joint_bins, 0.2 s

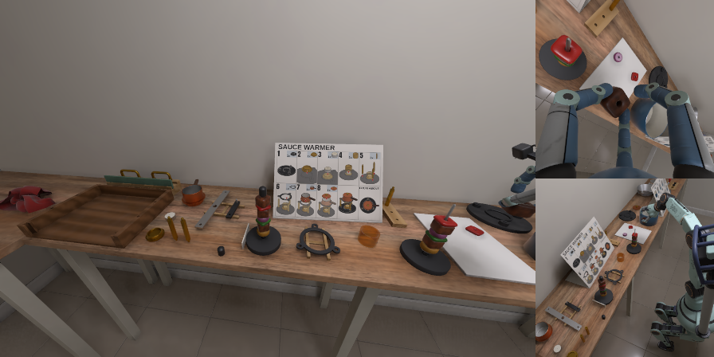R joints 55 -1 84 36 57 19, 433 -362 247, 59 -24 -77, 4 -95 32, 37, tips 0 -28 146, 20 12 145, -24 13 146. Torso joints 67. Base. Camera 100 210 478, 88 0 -47, 0 -100 0

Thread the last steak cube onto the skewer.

128 121 132 141 142 104 39 128 128 128 128 128 128 128 128 128 128 128 128 128
